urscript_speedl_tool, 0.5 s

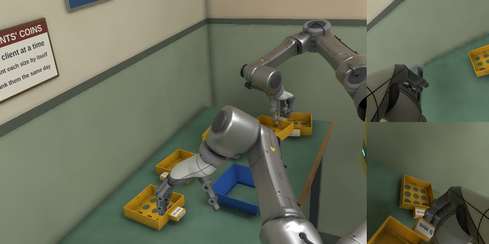R 307 675 1339, 0 100 0, 70 0 71, 32, tips 14 25 134, 25 73 136, 6 73 135, -11 45 61. L -38 566 725, 0 100 0, 99 0 -15, 104, tips 9 10 133, 25 -112 135, 6 -113 135, -11 -113 131. Base. Camera 807, -4 44 90, 100 10 0

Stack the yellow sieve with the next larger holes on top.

speedl(in_tool([0.103, -0.137, -0.018, 0.00, -0.01, 1.49]), a=5) # right
rq_move(211) # right
set_thumb([0.000, 0.000, 0.000]) # right
set_index([0.000, 0.000, 0.000]) # right
set_middle([0.000, 0.000, 0.000]) # right
set_ring([0.000, 0.002, -0.002]) # right
speedl(in_tool([-0.001, 0.000, 0.000, 0.00, 0.00, 0.00]), a=5) # left
rq_move(0) # left
set_thumb([0.000, 0.000, 0.000]) # left
set_index([0.000, 0.000, 0.000]) # left
set_middle([0.000, 0.000, 0.000]) # left
set_ring([0.000, 0.000, 0.000]) # left
set_base([0.000, 0.000, 0.000])
